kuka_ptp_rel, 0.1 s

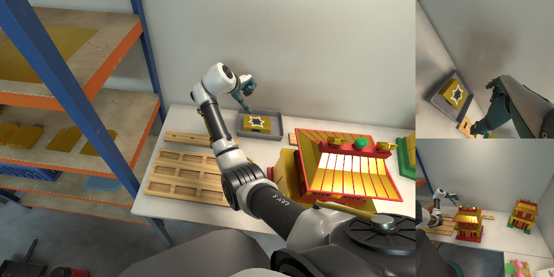R joints 38 2 73 -46 -86 9, 556 -388 186, -31 -56 -77, 87 -49 0, 64, tips 14 -7 124, 15 100 125, 6 44 74, -10 40 66, -21 39 59. Torso joints 339. Base. Camera 83 -31 692, 56 -23 -79, -36 -93 1

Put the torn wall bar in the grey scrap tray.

END
